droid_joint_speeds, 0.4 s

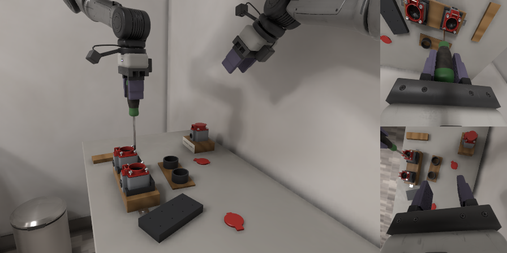R joints -19 37 -16 132 50 -62 -34, 294 -176 346, 29 60 -74, 91 -42 1, 50. L joints 57 23 -125 124 37 -74 -101, 197 75 259, 0 -1 -100, 65 76 -1, 29. Torso joints 691. Base. Camera -353 -271 372, 91 30 -30, 33 -94 4

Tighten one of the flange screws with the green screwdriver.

[0.00, 0.00, 0.00, 0.00, 0.00, 0.00, 0.00, 0.47, -0.55, 0.23, 0.62, 0.00, -0.18, -0.38, 1.72, 1.00, 0.001, 0.000, 0.000, 0.000]
